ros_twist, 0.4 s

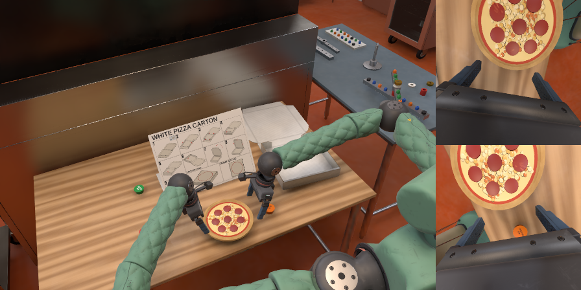R 558 313 906, -1 26 -96, 100 5 0, 110. L 546 524 906, 1 -27 -96, -100 -6 0, 110. Base. Camera -332 587 2023, 75 -12 -65, -21 -97 -6

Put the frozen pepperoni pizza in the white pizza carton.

right_twist: {linear: {x: -0.001, y: 0.001, z: 0.001}, angular: {x: 0.01, y: 0.00, z: 0.02}}
right_gripper: {position: 0.110}
left_twist: {linear: {x: 0.000, y: 0.000, z: 0.000}, angular: {x: -0.02, y: 0.00, z: 0.02}}
left_gripper: {position: 0.110}
cmd_vel: {linear: {x: 0.000, y: 0.000}, angular: {z: 0.003}}
